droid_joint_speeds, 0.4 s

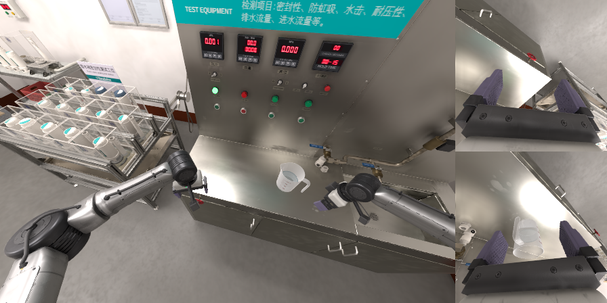R joints 2 79 -23 111 73 -62 -1, 395 -473 1001, 18 11 -98, -44 90 3, 94. L joints 70 26 -80 98 72 -93 70, 509 74 1071, 0 0 -100, 0 100 0, 94. Torso joints 492. Base. Head -11 52. Camera 234 -14 1635, 61 -12 -78, -19 -98 0

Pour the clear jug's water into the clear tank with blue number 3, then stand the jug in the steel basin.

[0.38, -0.40, -0.04, -0.74, 0.18, -0.08, -1.12, 0.00, 0.00, 0.03, 0.01, -0.01, 0.00, 0.01, -0.04, 0.00, 0.000, 0.000, 0.000, 0.000, 0.00, 0.00]
